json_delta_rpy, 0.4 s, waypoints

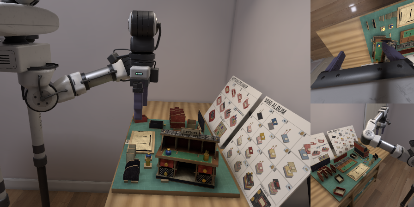R 623 -166 294, 0 0 -100, 0 100 0, 110. Base. Camera 704 -811 506, -6 95 -29, 100 8 3

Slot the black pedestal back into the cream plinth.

{"arm": {"position": {"x": 0.0, "y": 1.1, "z": 0.3}, "rotation": {"roll": -0.1, "pitch": 0.0, "yaw": 0.0}}, "base": {"forward": -2.5, "left": 36.3, "turn_left": 1.9}}
